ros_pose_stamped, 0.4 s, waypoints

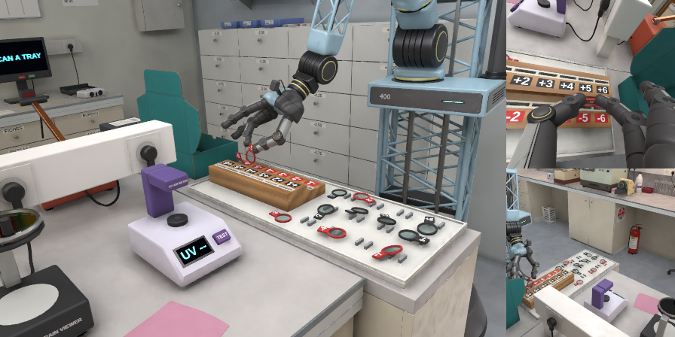R 641 -219 115, 71 -28 -64, -15 -96 26, 13, tips 0 -20 176, 30 94 177, 0 17 178, -30 95 176. Camera 1427 468 430, -70 -62 -35, -65 76 -5
pose: {position: {x: 0.6409, y: -0.2194, z: 0.1149}, orientation: {x: 0.907, y: -0.017, z: 0.394, w: 0.149}}
gripper: {position: 0.0130}
thumb: {thumb_x: 0.0000, thumb_y: -0.0196, thumb_z: 0.1756}
index: {index_x: 0.0303, index_y: 0.0941, index_z: 0.1767}
middle: {middle_x: 0.0000, middle_y: 0.0167, middle_z: 0.1777}
ring: {ring_x: -0.0303, ring_y: 0.0950, ring_z: 0.1759}

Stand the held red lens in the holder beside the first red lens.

pose: {position: {x: 0.6416, y: -0.2165, z: 0.0993}, orientation: {x: 0.907, y: -0.020, z: 0.395, w: 0.143}}
gripper: {position: 0.0000}
thumb: {thumb_x: 0.0000, thumb_y: -0.0124, thumb_z: 0.1733}
index: {index_x: 0.0303, index_y: 0.0940, index_z: 0.1768}
middle: {middle_x: 0.0000, middle_y: 0.0057, middle_z: 0.1735}
ring: {ring_x: -0.0303, ring_y: 0.0946, ring_z: 0.1761}
